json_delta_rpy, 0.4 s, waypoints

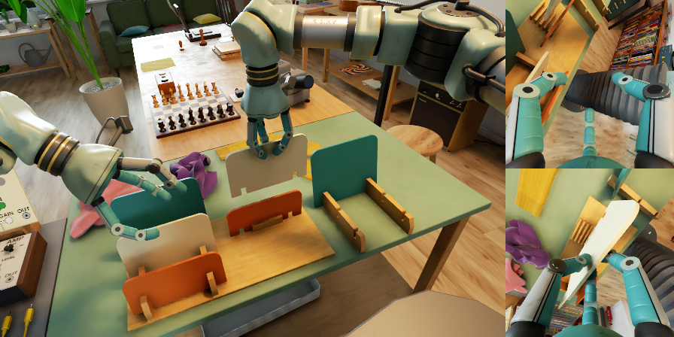R 596 -159 216, -2 0 -100, -99 17 2, 11, tips 0 -5 146, 14 11 147, -14 11 148. L 524 85 242, -37 -64 -67, -34 -58 74, 76, tips 0 46 147, 40 -23 147, -40 -23 147. Base. Camera 137 108 574, 71 -35 -61, -50 -87 -8

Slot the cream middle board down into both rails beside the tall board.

{"right": {"position": {"x": -31.6, "y": -72.1, "z": 12.9}, "rotation": {"roll": 1.0, "pitch": 4.8, "yaw": -0.1}, "grip": 0.00, "thumb": {"thumb_x": 0.0, "thumb_y": 15.4, "thumb_z": -8.6}, "index": {"index_x": -7.4, "index_y": -15.4, "index_z": -6.8}, "middle": {"middle_x": 7.5, "middle_y": -15.5, "middle_z": -6.7}}, "left": {"position": {"x": 0.0, "y": -0.8, "z": 0.2}, "rotation": {"roll": 0.4, "pitch": -0.3, "yaw": -0.6}, "thumb": {"thumb_x": 0.0, "thumb_y": 0.0, "thumb_z": 0.1}, "index": {"index_x": -0.1, "index_y": 0.1, "index_z": 0.1}, "middle": {"middle_x": -0.1, "middle_y": 0.1, "middle_z": 0.1}}, "base": {"forward": -0.7, "left": 0.1, "turn_left": 0.0}}
